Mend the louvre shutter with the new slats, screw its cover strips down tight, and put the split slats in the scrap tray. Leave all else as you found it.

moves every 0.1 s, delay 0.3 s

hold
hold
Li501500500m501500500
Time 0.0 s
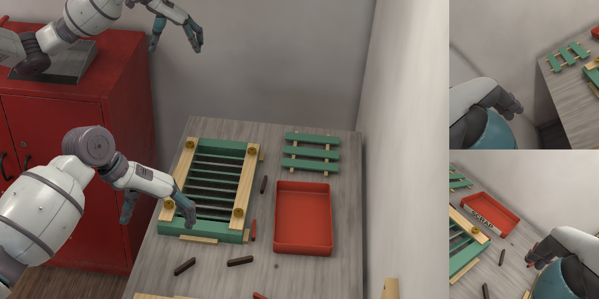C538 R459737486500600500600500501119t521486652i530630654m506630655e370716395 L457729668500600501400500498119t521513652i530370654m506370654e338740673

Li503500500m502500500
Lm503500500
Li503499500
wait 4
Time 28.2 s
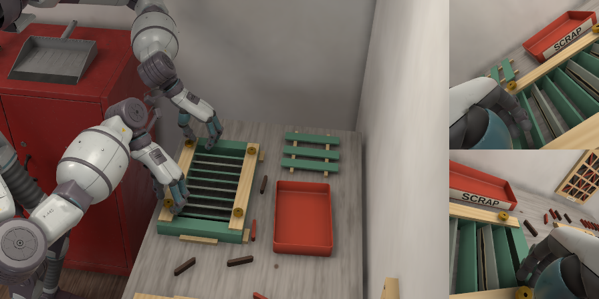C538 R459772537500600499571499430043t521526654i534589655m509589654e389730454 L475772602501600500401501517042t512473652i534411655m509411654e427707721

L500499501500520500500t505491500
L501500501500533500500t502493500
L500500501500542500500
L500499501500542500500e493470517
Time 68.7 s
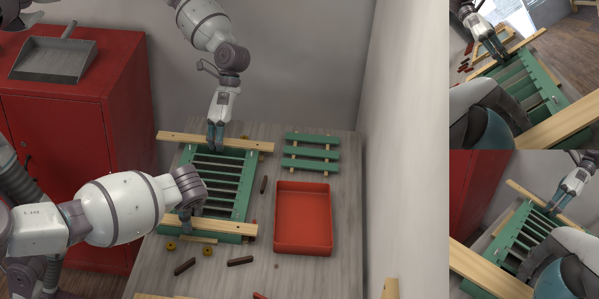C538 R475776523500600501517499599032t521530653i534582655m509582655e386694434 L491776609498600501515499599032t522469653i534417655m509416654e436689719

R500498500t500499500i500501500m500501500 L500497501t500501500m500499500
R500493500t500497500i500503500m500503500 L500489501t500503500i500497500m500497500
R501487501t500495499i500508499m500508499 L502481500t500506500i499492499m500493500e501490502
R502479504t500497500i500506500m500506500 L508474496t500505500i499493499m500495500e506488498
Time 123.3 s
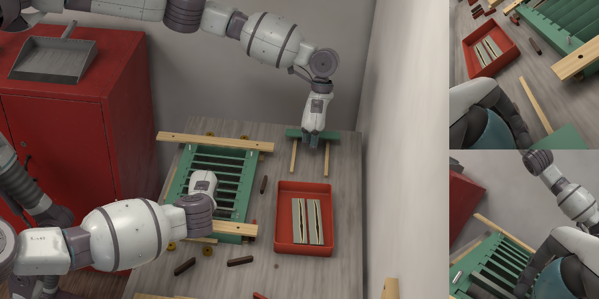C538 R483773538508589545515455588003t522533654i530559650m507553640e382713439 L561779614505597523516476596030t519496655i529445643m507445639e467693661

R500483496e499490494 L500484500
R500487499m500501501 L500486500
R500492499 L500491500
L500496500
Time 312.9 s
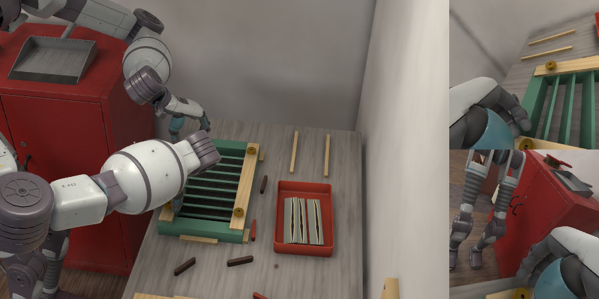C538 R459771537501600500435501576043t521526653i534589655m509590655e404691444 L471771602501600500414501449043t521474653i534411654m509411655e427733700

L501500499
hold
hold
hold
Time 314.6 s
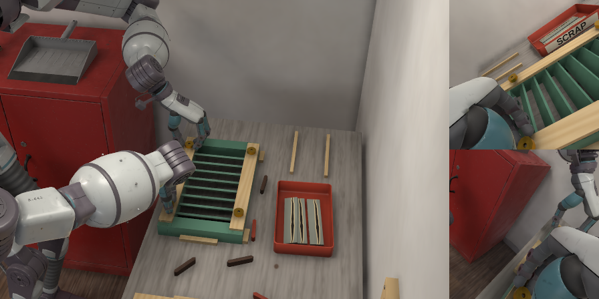C538 R460772536500600499506501600020t521536654i534576655m510576656e387689432 L470772602501600502403501523021t522465653i534422655m509425655e422714721

R499500500501531499500t505526492i498488496m499488495 L500500500498541501500t500494498m500504498
R500500500501530499500e486506495 L501500501498536500500t500493498i500506499m500506499
R501500500501531499500t510524492 L501499501499533500500t500492498i499507498
R501500500500534500500t512524492m499486494 L500499501499532501500m499506498
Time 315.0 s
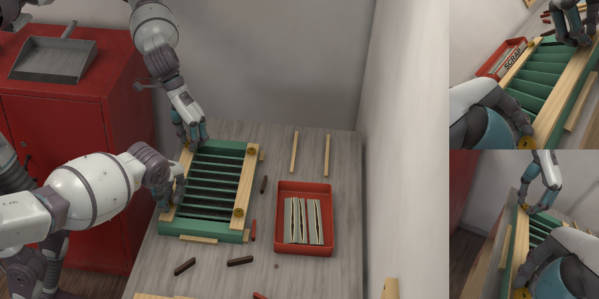C538 R459772536500600499552501586015t516539652i534573654m509574654e380688428 L470772602501600502435499576018t522462653i533422655m509425654e419700729

R500500500500537500500 L500499500500531501500t500491498i499508498
R501500500500541499500 L500499500500531501500t500490498m499507498
R501500500500546499500t512524492i497489496e505533514 L500499500500533501500t500489497m500507497e516497489
R501500500500550499500 L500500501500536501500t500488496i499508497
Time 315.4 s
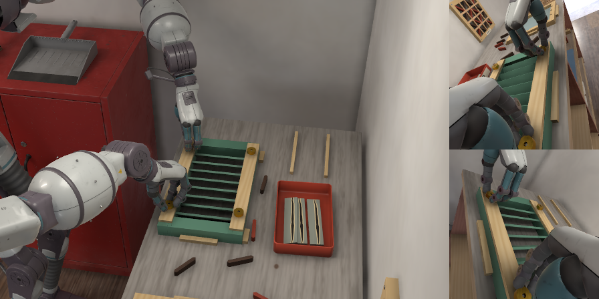C538 R459772536499600500584501554014t516539652i534573654m509575655e375696428 L470772602502600501474500597017t522461653i534422655m509427654e422695729

R501500500499553500500e526538529 L500500500500540501500
R500500501499553500500t515525492i497488496m499489495 L500499500501544501500t500486496i498508497m500508497
R500500502499552500500e536539542 L500499500501547501500
R500500502498545500500t520525492i497487495m500492496 L500499500501549500500t500484496i498508498e533508462
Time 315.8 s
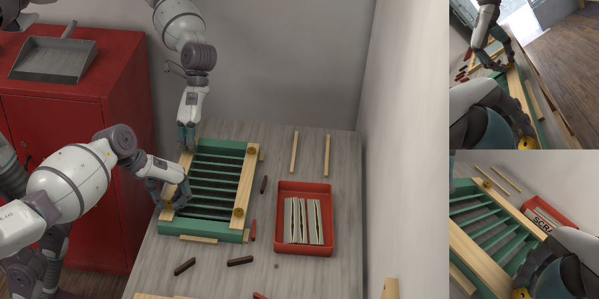C538 R460772536500600501600500490012t514540652i534573654m508570653e379709435 L470772602502600500524499597016t522462653i534424654m509427654e429696723

R500500503498534500500t511523493i497488496m500493497 L499499500501549500500t500483495m499508496
R501500504498519501500 L500499500501542500500
R502502503499508501500 L500500500502531501500t500480494i499509497m499509496
R501502503t510518494m500493496 L500499500502518500500e513498483
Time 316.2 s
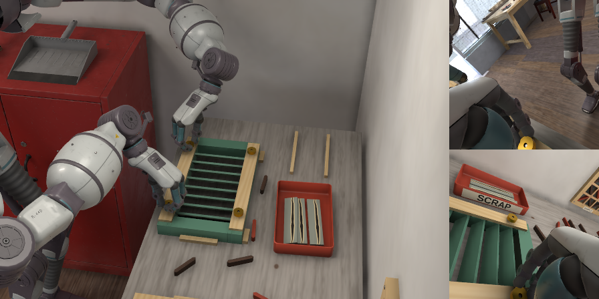C538 R459772535501600501576500435008t514542651i534574655m508567652e389722449 L470772602502600499579499561016t522462653i534424654m509428654e441699710

L499499501t501479493i498510497
Rt511518495m500494497
Lt501477492m500510495
Lt501476492i498510496
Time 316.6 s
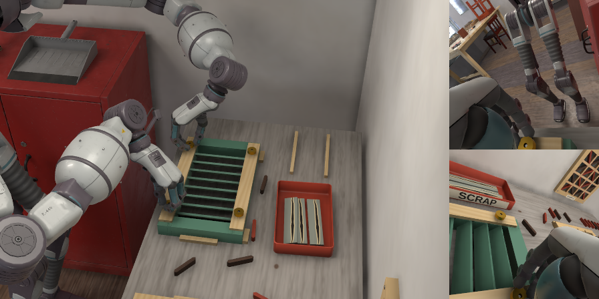C538 R459771536500600500571500429001t514549649i534573655m508568653e391724451 L471772602501600500594499535015t522462653i534425654m508428654e446700702

Rt509510497i498490496m500495497 Lt500487496i499506498m500506497
R501503502t508498500i499500498m500505499 Lt500499500i500501500m500501500
Rt507484503i500511500m501516501 L500498501t500501500i500499500m500499500
R501502503t507478504i501515500m501517502
Rt508476505i500516501m501516502 L501498501t500500499i500499500m500499500
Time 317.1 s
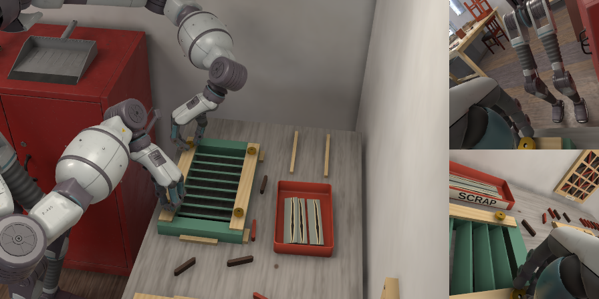C538 R459771536500600500571500429002t514549649i534573654m508569652e391724452 L470772602501600500594499535016t522463653i533425654m508428654e446700702

R500503502t507477504i500508501 L501498501i500499500m500499500
R500500500t502491501i500503500 Lt500504500i500495500m500496500
Rt499500500 L500498500t500508500i500490500m500487499
Rt498504500 L500498499500495500500t500510501i500489500m500482499
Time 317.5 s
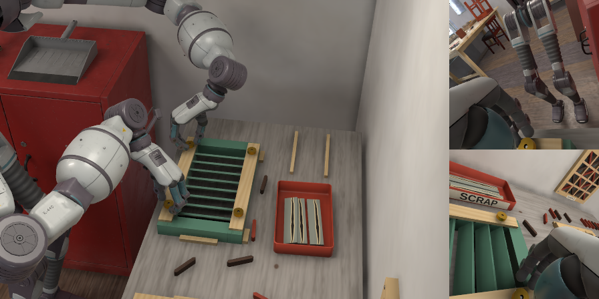C538 R460772536500600500571500429043t522526653i534589655m509588654e392724452 L470772602501600501594499535020t522464653i534423655m508426655e446700702

L501499499500486500500m501487499
R500501501500495501500 L501500500500473500500t500503500m501495500
R500501501500486501500 L500501501500460500500m501501501e476495533
R499500500500473500500e486478476 L499500502499451500500
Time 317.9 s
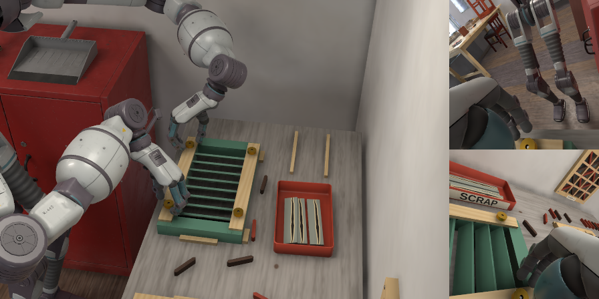C538 R460771536500600500571500429043t521526654i534590654m509589654e391724452 L471771602501600501590498543042t522473653i534412654m508410654e445699704

R499499500500460500500 L499499501499448499500
R499499499500453500500e471464462 L499499500498450499500
R499500499501455500500 L499500500498455499500
R499500499502459500500 L500500500498459499500
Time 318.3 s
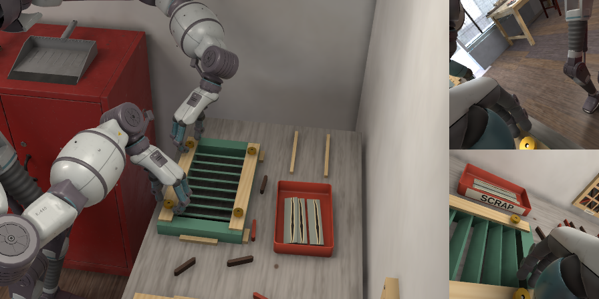C538 R460772537499600499590500457043t521526654i534590654m509589654e387717444 L471771602501600502549498587043t522474653i534411654m509410655e435697718

R500501500502462500500e479471477 L500501500498462499500
R501499499502464500500 L499500500498463499500e479505515
R500499499502465500500 L499500500499465500500
R499500499502465501500 L499501500499470500500
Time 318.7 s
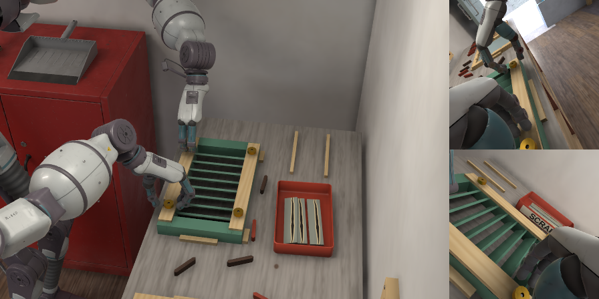C538 R459772536500600498599501515043t521526654i534590654m509589654e377705432 L471771602501600502491498600043t522474653i534411654m509410655e425694727

R500500499501464501500 L500499499499476499500
R501500500501465501500 L499500500500481499500
R501500500501468501500e513475499 L500501500500487499500
R502499500501471501500
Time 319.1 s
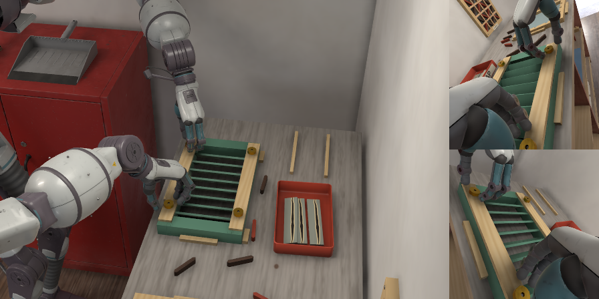C538 R459772536500600498580501560043t521526654i534590654m509589654e376694428 L471771602500600501451500587043t522474653i534411654m509410655e420697730

R501499500501480500500
hold
R500500500501498501500
hold
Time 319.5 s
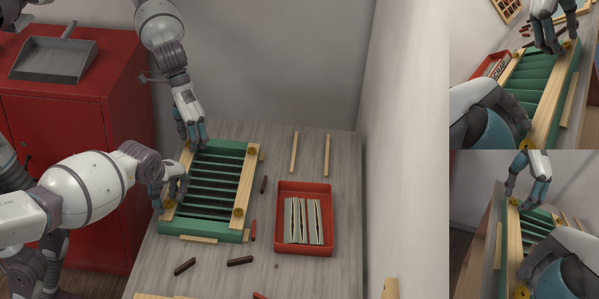C538 R460771536500600499551501586043t521526654i534590654m509589654e380687428 L471771602501600501441500581043t522474653i534411654m509410655e419699730

hold
R500502501t500504499i500498500m500498500 L500503501t500498500i500502500m500503499
R500503501t500506499i500496500m500495500 L500505501501500501500t500496500i500505500m500506499
R500503501 L499505501m500506500
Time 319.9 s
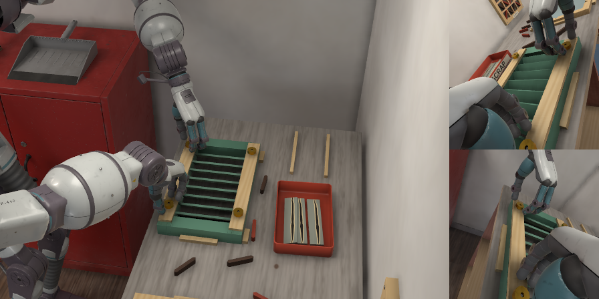C538 R459771536499600500549500587043t521526654i534590654m509589654e381687428 L471771602501600501441500581043t522474653i534411654m509410655e419699730

R500501500500501500500t500504500i500496500m500495500 L500502500500501500500t499496500i500505500
R500500500500505500500t500503500i500496500m500495500 L500500500500506500500t499497500i500505500m500504500
R499500500500511500500t500503500i500496500 L500500500500513500500t499497500i500505500m500505500
R499500500500518500500t500503500i500496500m500495500 L500500500500521500500t500497500i500505500m500505500
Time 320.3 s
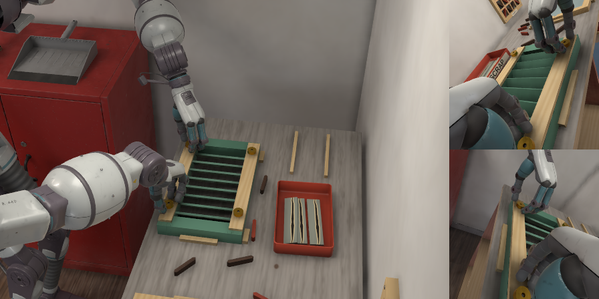C538 R460772537499600500549500587033t521532653i534586654m509584654e381687428 L470772602501600501441499581033t522470653i534416654m509416655e419699730

R499501500500524500500t500503500i500496500m500495500 L500500500500527500500t500496500i500505500m500505500
R500500501500529499500t500503500i500496500m500495500 L501499500500530500500t500496500i500505500m500505500
R500500500499532499500t500503500i500496500m499500500e492521503 L501500500500532501500t500496500i500505500m500505500
R500500500499536499500t500504500i500496500m500501500 L500500500500533501500t500496500i500501500m500499500
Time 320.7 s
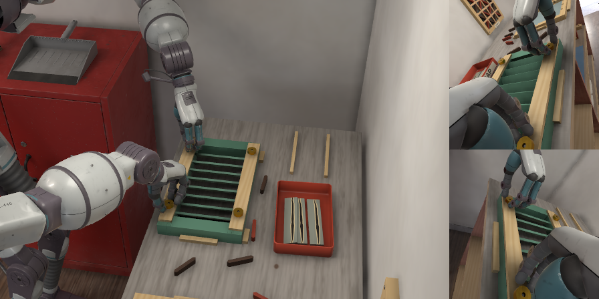C538 R459772537499600500568501573024t522535653i534581654m509579654e378690428 L470772602501600501465499594024t521466653i534422655m509422655e421697730

R500500501499540499500t500499500i500496500 L500500501500536501500t500497499i500503499m500502499
R500501501500543499500t500504499i499498499m500497499e510532517 L499501500500540501500t500487496i499507497m499506497
R501500500499545499500t502514496i498495498m499492497 L501500500500543501500t501480493i498512496m499512495
R501500500499538499500t503523493i498491497m499488496 L501500500501538501500t501476492i498513495m499513494
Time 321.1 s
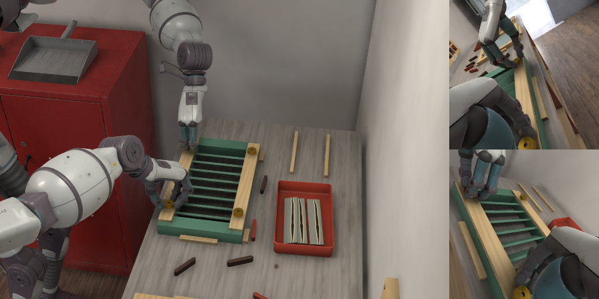C538 R459772536499600500595501532021t521537653i534577655m509578655e376700430 L470772602501600501511499599020t522464653i534424655m509423655e427696725

R500500501499529500500t504525492i498490497m499489496 L501499499501529501500m500512495
R500499500499516500500e513510512 L500499499501516500500
Rt507524492i498490497m500489496 L499499500501507500500t498484495i498509497m500507497e506498494
Lt497483495m500507497
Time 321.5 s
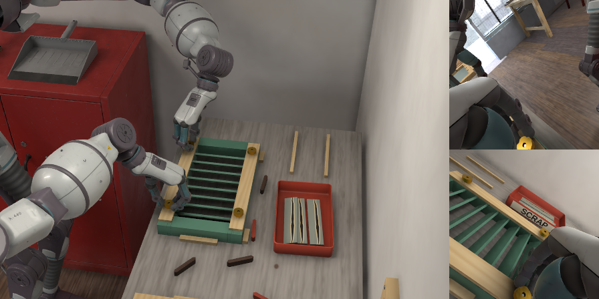C538 R460773537500600501598500481015t518539652i534575654m509575654e381712437 L471772602501600500558499581015t524461652i534426654m508427654e435700716

R500500500t509524492 Lt497480494i497510497m499509497
Lt497477492i497512496m499510495
hold
Rt505512497i499495499m499494498 Lt498489497i499506498m500505498
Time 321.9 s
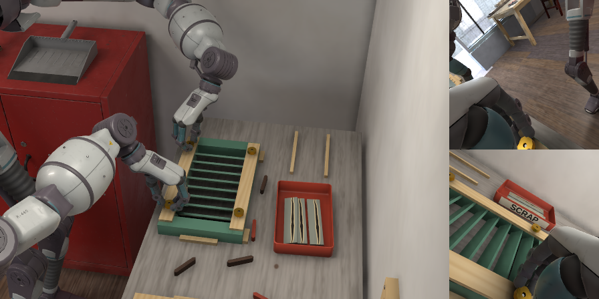C538 R459772537500600500597500476015t517540652i534574654m509575654e383712439 L470772602501600501563499577015t525461653i534426654m509427654e437700714

Rt499500500i500499500m500499500 Lt501500500i501500500m501500500
R500499500t500499500i500501500m500501500 L500498500t500501500m501499500
Lt500501500i500499500
R500499500t501500500i500502500m500501500 L500498501t499501500m500499500
Rt501500500m500501500 L500497501i499499500m500499500
R500498500t501496500i500506500m500506500 L500494501t499505500i500495500m500495500
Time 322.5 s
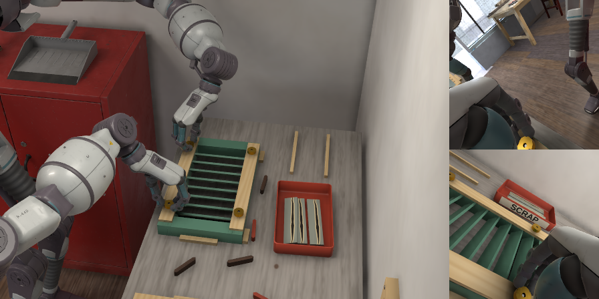C538 R460772537500600500597500476018t516537653i534575654m509576655e383712439 L470772602501600501563499578018t525463653i535424655m509425654e437700714

Rt503491500i499511500m500510500 L500489500t498509500i500490499m500488499
R500496500t504488500i499513500m500512500 L500483500500499500500t498512500i500487499m500484499
R499494500t503488500i500512500m500512500 L500478500t498512500i500487500m500486500
R500489500t502489500i500511500m500511500 L499474502500496500500t498512501i500489501m500489501
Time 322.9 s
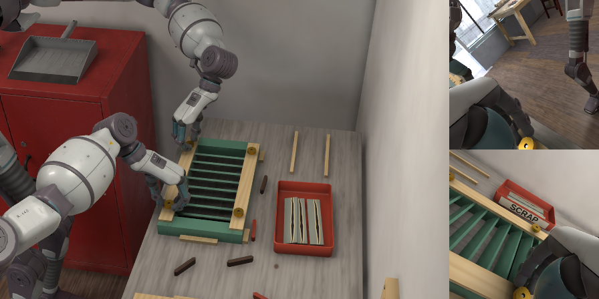C538 R460772537500600500597500475024t517535653i534579654m509580655e383712439 L470770602501600501563499578024t524466653i534421655m509422654e437699715

R500486500t501489500i500511500m500511500 L498472506500490500500t499512501i500489501m500490501
R499482499t501489501i500511501m500511500 L496474511500481500500t499512500i500489500m500490500e482481525
R498480498t500488500i500511500m500511499 L495480517500472500500t500512500i500489500m500489500e472478534
R495476493t500492500i500508500m500508500 L493485520499466500500i500492500e464477538
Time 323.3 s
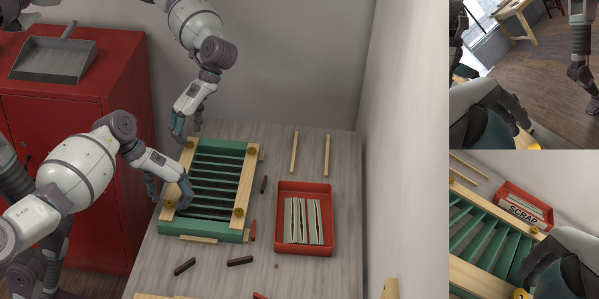C538 R460769536500600500597500475053t521521653i534595654m509595655e384710438 L470761603501600501560498580055t522480653i534405655m509405654e435695718

R490473487499499500500m500505500 L492487522499463500500t500503500
R485471480499498500500 L492486522499462500500
R482473476500498500500e475475478 L492486522499462500500
R481477474500498501500 L492486521499463499500
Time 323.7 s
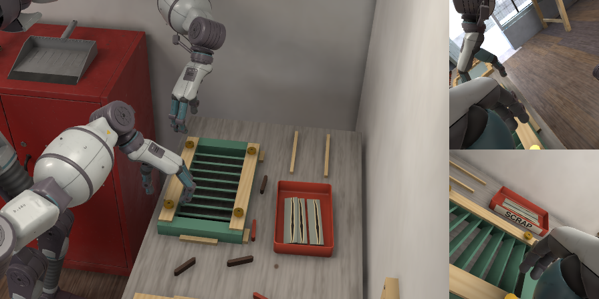C538 R458760535500600500597500475078t521509653i534607655m509607654e382706435 L468753609501600502524498597080t522493654i534393655m509393655e422686732

R483480475500498501500 L492487520500466499500
R485484479500498501500 L494490517500471500500
R488488484 L496492512499478500500
R493492489 L498495507499486500500
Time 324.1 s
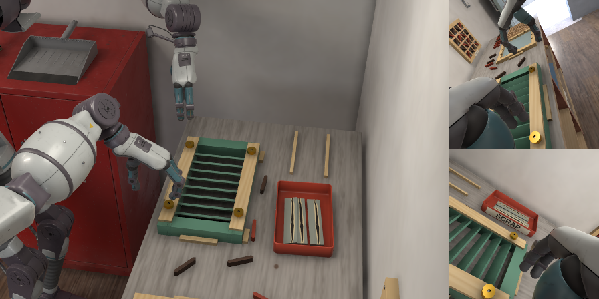C538 R451750525500600499598500479080t521508653i534608655m509608655e371696426 L465747618501600501471499596080t521492654i534392655m509392655e406677743

R497496495
hold
hold
hold
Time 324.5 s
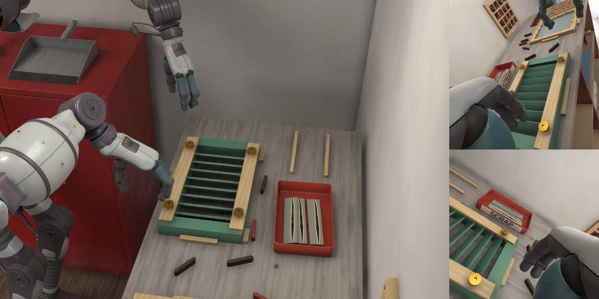C538 R447745519500600500598500480080t521508653i534608655m509608655e364693423 L463744622501600500446500584080t521492654i534392655m509392655e401673746

hold
hold
R500500499
R501501499 L499500500
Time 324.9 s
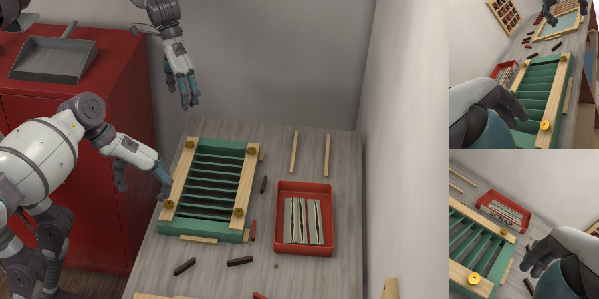C538 R447745519499600500598501480080t521508653i534608655m509608655e364693423 L463745622501600500446500584080t521492654i534392655m509392655e401673746

hold
hold
hold
hold
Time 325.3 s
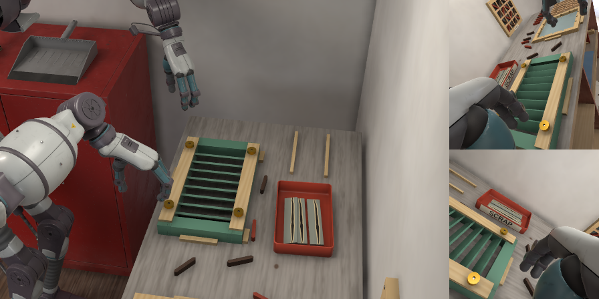C538 R447745519499600500598501480080t521508653i534608655m509608655e364693423 L463745622501600500446500584080t521492654i534392655m509392655e401673746

hold
hold
hold
hold
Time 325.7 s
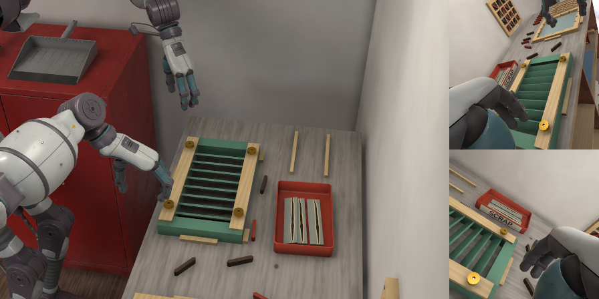C538 R447745519499600500598501480080t521508653i534608655m509608655e364693423 L463745622501600500446500584080t521492654i534392655m509392655e401673746

hold
hold
hold
hold
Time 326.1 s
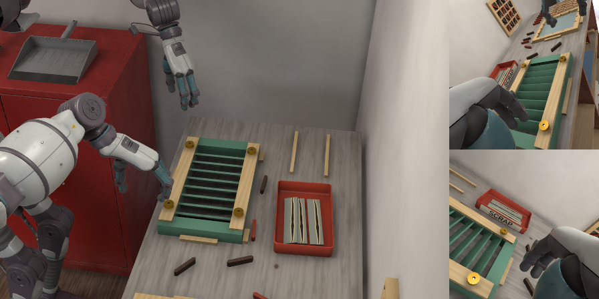C538 R447745519499600500598501480080t521508653i534608655m509608655e364693423 L463745622501600500446500584080t521492654i534392655m509392655e401673746

done
